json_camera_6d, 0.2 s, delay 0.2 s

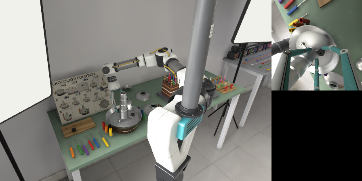R -111 132 1318, 21 95 21, 32 -27 91, 45, tips 0 -28 199, 29 11 200, -24 14 199. Base. Camera 907, 1 -85 -52
{"arm": {"position": [-0.111, 0.132, 1.318], "rotation": [-0.923, 0.122, 0.366, 0.324, -0.271, 0.907], "gripper": 0.045, "thumb": [0.000, -0.028, 0.199], "index": [0.029, 0.011, 0.200], "middle": [-0.024, 0.014, 0.199]}, "base": [0.000, 0.000, 0.000]}

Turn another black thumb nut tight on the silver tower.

{"arm": {"position": [-0.099, 0.126, 1.329], "rotation": [-0.723, 0.008, 0.690, 0.657, -0.301, 0.692], "gripper": 0.043, "thumb": [0.000, -0.028, 0.199], "index": [0.022, 0.016, 0.199], "middle": [-0.025, 0.014, 0.199]}, "base": [0.000, 0.000, 0.000]}
